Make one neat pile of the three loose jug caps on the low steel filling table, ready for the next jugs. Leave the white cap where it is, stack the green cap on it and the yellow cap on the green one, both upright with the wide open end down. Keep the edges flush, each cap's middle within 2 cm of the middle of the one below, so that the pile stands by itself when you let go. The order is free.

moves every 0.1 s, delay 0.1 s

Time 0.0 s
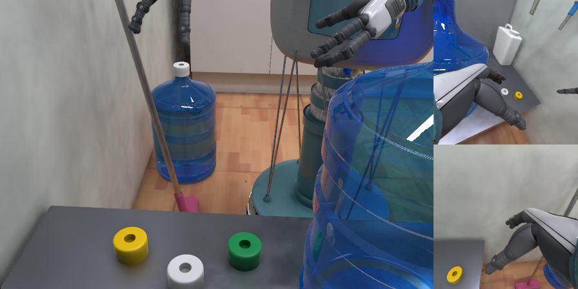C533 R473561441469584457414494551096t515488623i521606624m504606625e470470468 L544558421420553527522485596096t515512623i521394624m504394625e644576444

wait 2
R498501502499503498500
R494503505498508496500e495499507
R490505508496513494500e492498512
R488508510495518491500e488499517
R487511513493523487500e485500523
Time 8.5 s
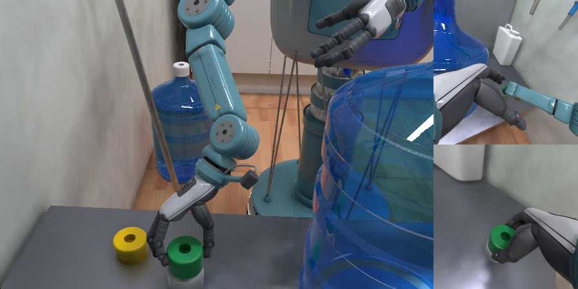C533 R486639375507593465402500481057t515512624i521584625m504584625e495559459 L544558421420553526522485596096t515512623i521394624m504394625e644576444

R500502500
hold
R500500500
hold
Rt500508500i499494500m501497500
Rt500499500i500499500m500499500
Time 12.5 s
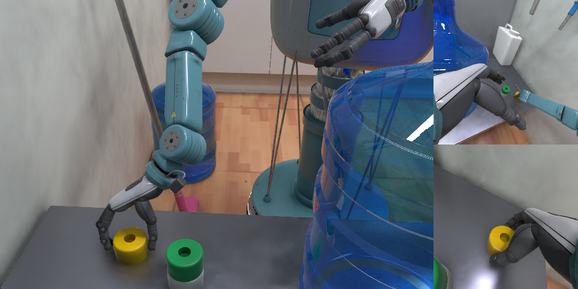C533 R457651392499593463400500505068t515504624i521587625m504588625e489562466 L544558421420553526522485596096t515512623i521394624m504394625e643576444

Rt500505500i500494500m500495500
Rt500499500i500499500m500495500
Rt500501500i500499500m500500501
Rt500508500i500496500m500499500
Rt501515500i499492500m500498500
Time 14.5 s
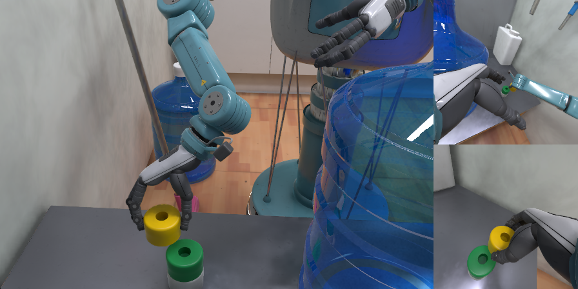C533 R477625380498593463400500506057t515510625i521581625m504582625e484556463 L544558421420553526522485596096t515512623i521394624m504394625e643576444

R507500496500502500500
R501500500
hold
hold
R504501497
R509502495
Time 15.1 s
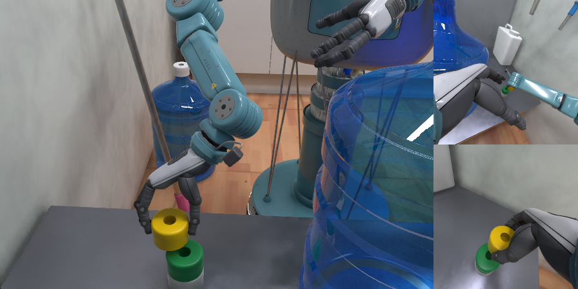C533 R479625378497593463400500509057t515510625i521581625m504582625e489556460 L544558421420553526522485596096t515512623i521394624m504394625e644576444

R512504493
R511506493
R509509494
R506510496
R503509499
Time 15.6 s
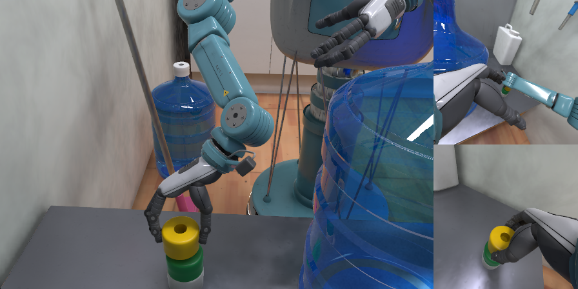C533 R484628375497593463400500509057t515510625i521581625m504582625e496557456 L544558421420553526522485596096t515512623i521394624m504394625e643576444

R501506500
R501503500
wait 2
Rt500512499i499492499m500496499
Rt500504500i500497500m500499500
Rt500499500i500501500m500501500
Rt500499500i500501500m500501500
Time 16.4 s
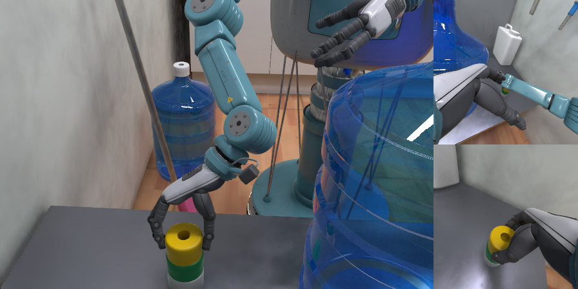C533 R485630375497593463400500509058t515509625i521582625m504582625e499557455 L544558421420553526522485596096t515512623i521394624m504394625e644576444

Rt500499500i500502500m500502500
Rt500498500i500502500m500502500
Rt500495500i500507500m500507500
Rt500493500i500508500m500507500
Rt500496500i500506500
Rt500499500i500502500
hold
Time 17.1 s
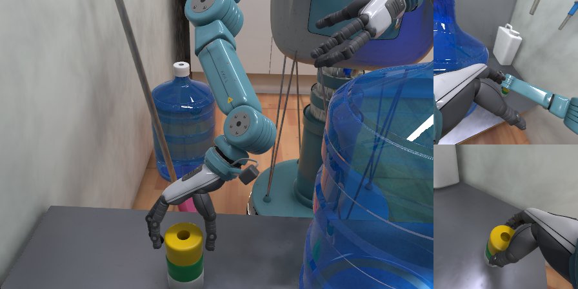C533 R485631375497593463400500509075t515501625i521592625m504591625e499557455 L544558421420553526522485596096t515512623i521394624m504394625e644576444

Rt500501500
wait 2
R500493501t500494500i500506500m500506500
R500486503t500489499i500511500m500512500
R501478507t500487499m500514500e478496507
R503472513i500506499
R505469521i500504499
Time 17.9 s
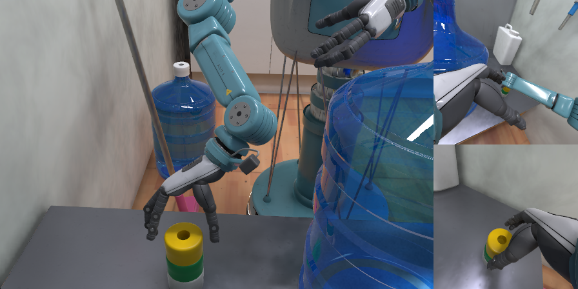C533 R486625376497593463400500509095t515492624i522602625m504602626e494556457 L544558421420553527522485596096t515512623i521394624m504394625e643576444

R507470528
R508476532
R508482532
R507489526e486499514
R505493519e490498509
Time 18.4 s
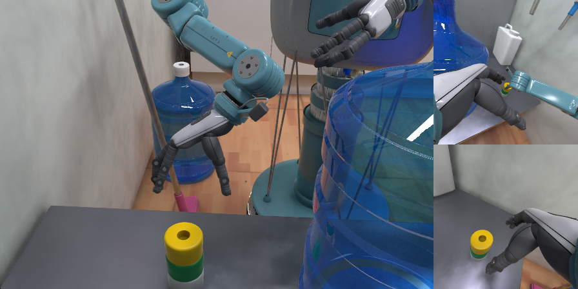C533 R489611390497593463400500509096t515488623i522606624m504607625e480556467 L544558421420553527522485596096t515512623i521394624m504394625e644576444

R503497511
hold
hold
hold
hold
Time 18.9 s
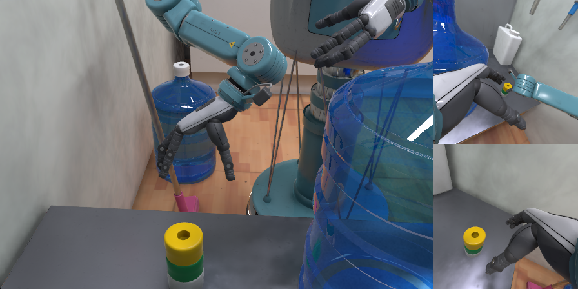C533 R491609395497593463400500509096t515488623i522606624m504607625e477556470 L544558421420553527522485596096t515512623i521394624m504394625e644576444

hold
hold
hold
hold
hold
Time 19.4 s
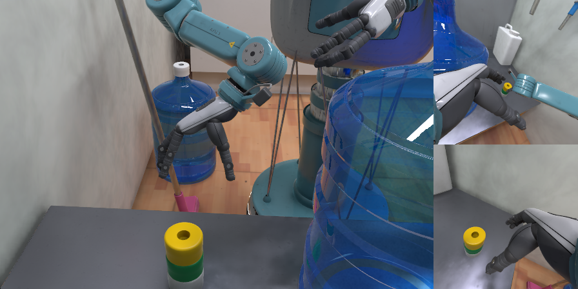C533 R491609395497593463400500509096t515488623i522606624m504607625e478556470 L544558421420553527522485596096t515512623i521394624m504394625e644576444

hold
hold
hold
hold
hold
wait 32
done
